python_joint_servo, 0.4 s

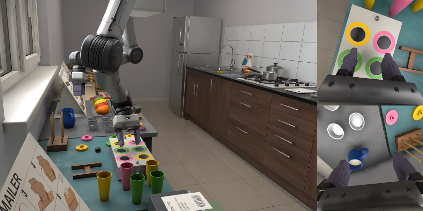R joints -20 18 -19 117 17 -87 35, 244 -183 985, 1 15 -99, 18 97 15, 94. L joints 28 28 -124 95 29 -90 26, 70 252 876, -8 59 -80, 99 12 -1, 54. Torso joints 667. Base. Camera 265 1199 1262, -30 -92 -24, -95 30 4
right.servo_j([-0.354, 0.314, -0.332, 2.041, 0.295, -1.522, 0.607])
right.gripper.move(0.094)
left.servo_j([0.487, 0.493, -2.165, 1.666, 0.501, -1.574, 0.449])
left.gripper.move(0.054)
torso.move(0.667)
base.move(0.000, 0.000, 0.000)

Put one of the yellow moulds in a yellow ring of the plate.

right.servo_j([-0.354, 0.314, -0.332, 2.041, 0.295, -1.523, 0.607])
left.servo_j([0.531, 0.711, -2.072, 1.779, 0.527, -1.370, 0.516])
left.gripper.move(0.060)
